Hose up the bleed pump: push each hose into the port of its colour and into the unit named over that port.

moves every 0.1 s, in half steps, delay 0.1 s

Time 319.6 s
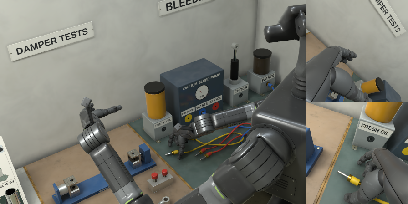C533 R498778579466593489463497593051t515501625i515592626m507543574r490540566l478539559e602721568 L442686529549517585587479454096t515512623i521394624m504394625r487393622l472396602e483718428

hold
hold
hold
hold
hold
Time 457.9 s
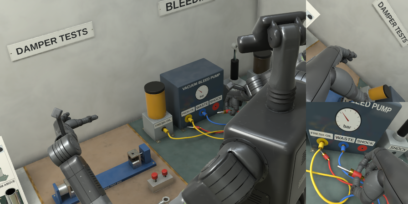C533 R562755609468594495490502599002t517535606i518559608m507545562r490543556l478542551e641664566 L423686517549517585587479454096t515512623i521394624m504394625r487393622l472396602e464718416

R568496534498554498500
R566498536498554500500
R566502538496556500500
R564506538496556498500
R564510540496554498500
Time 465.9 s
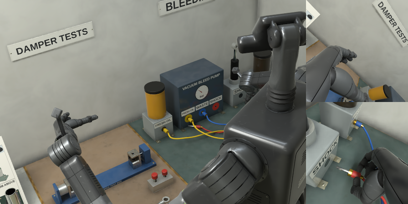C533 R592773647480595522586507551002t516535606i518559609m507545562r490543556l478542551e627694567 L423686517549517585587479454096t515512623i521394624m504394625r487393622l472396602e464719416

hold
hold
hold
hold
hold
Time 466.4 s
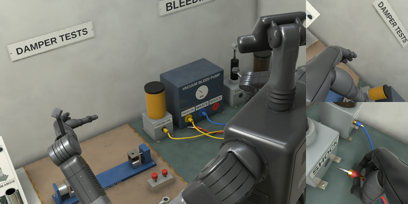C533 R592773647480595522586507551002t516535606i518559609m507545562r490543556l478542551e627694567 L423686517549517585587479454096t515512623i521394624m504394625r487393622l472396602e464719416

hold
hold
hold
hold
hold
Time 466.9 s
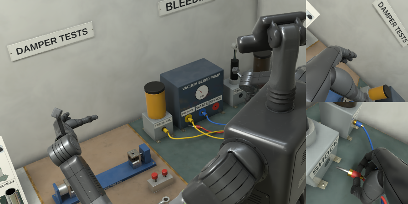C533 R592773647480595522586507551002t516535606i518559609m507545562r490543556l478542551e627694567 L423686517549517585587479454096t515512623i521394624m504394625r487393622l472396602e464719416

hold
hold
hold
hold
hold
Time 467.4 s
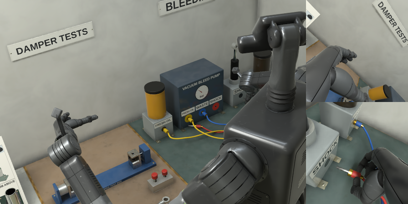C533 R592773647480595522586507551002t516535606i518559609m507545562r490543556l478542551e627694567 L423686517549517585587479454096t515512623i521394624m504394625r487393622l472396602e464719416

Rt503521486
hold
hold
hold
hold
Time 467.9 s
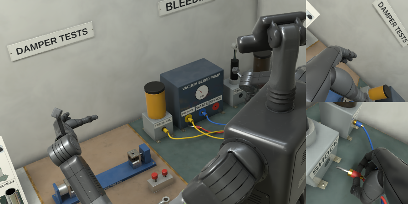C533 R592773647480595522586507551002t517535606i518559609m507545562r490543556l478542551e627694567 L423686517549517585587479454096t515512623i521394624m504394625r487393622l472396602e464719416

hold
hold
hold
hold
hold
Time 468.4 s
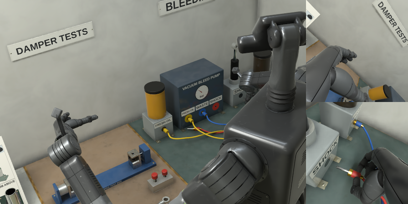C533 R592773647480595522586507551002t517535606i518559609m507545562r490543556l478542551e627694567 L423686517549517585587479454096t515512623i521394624m504394625r487393622l472396602e464719416

hold
hold
hold
hold
hold
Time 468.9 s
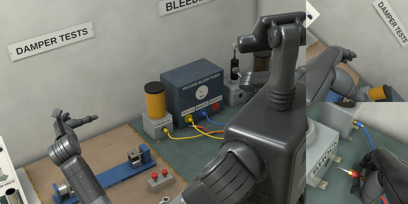C533 R592773647480595522586507551002t517535606i518559609m507545562r490543556l478542551e627694567 L423686517549517585587479454096t515512623i521394624m504394625r487393622l472396602e464719416

hold
hold
hold
hold
hold
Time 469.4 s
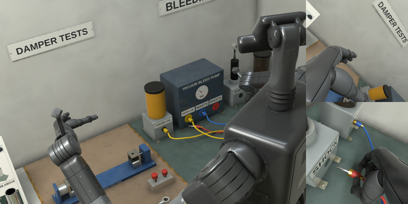C533 R592773647480595522586507551002t517535606i518559609m507545562r490543556l478542551e627694567 L423686517549517585587479454096t515512623i521394624m504394625r487393622l472396602e464719416

hold
hold
hold
hold
hold
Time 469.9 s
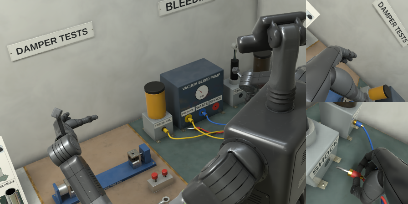C533 R592773647480595522586507551002t517535606i518559609m507545562r490543556l478542551e627694567 L423686517549517585587479454096t515512623i521394624m504394625r487393622l472396602e464719416

hold
hold
hold
hold
hold
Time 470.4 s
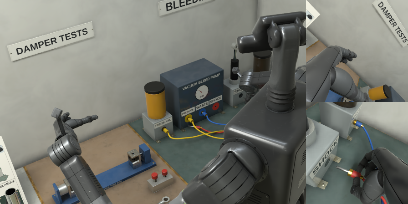C533 R592773647480595522586507551002t517535606i518559609m507545562r490543556l478542551e627694567 L423686517549517585587479454096t515512623i521394624m504394625r487393622l472396602e464719416

hold
hold
hold
hold
hold
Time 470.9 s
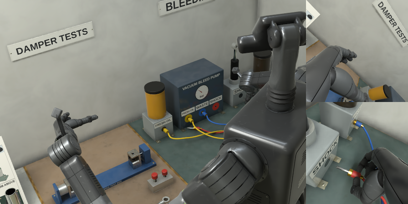C533 R592773647480595522586507551002t517535606i518559609m507545562r490543556l478542551e627694567 L423686517549517585587479454096t515512623i521394624m504394625r487393622l472396602e464719416

hold
hold
hold
hold
hold
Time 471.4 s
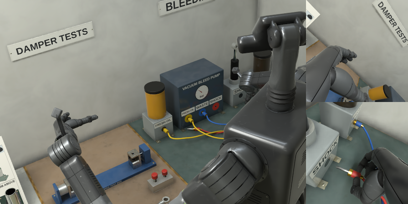C533 R592773647480595522586507551002t517535606i518559609m507545562r490543556l478542551e627694567 L423686517549517585587479454096t515512623i521394624m504394625r487393622l472396602e464719416

hold
hold
hold
hold
hold
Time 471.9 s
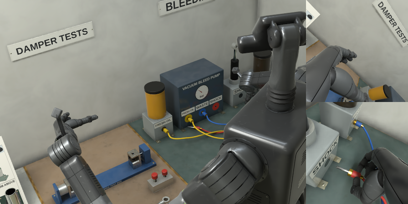C533 R592773647480595522586507551002t517535606i518559609m507545562r490543556l478542551e627694567 L423686517549517585587479454096t515512623i521394624m504394625r487393622l472396602e464719416

hold
hold
hold
Rt504522486i505478483
hold
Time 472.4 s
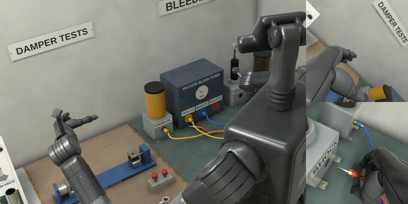C533 R592773647480595522586507551002t517535606i518559609m507545562r490543556l478542551e627694567 L423686517549517585587479454096t515512623i521394624m504394625r487393622l472396602e464719416

hold
hold
hold
hold
hold
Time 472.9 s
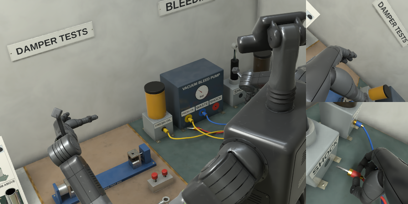C533 R592773647480595522586507551002t517535606i518558609m507545562r490543556l478542551e627694567 L423686517549517585587479454096t515512623i521394624m504394625r487393622l472396602e464719416

hold
hold
hold
hold
hold
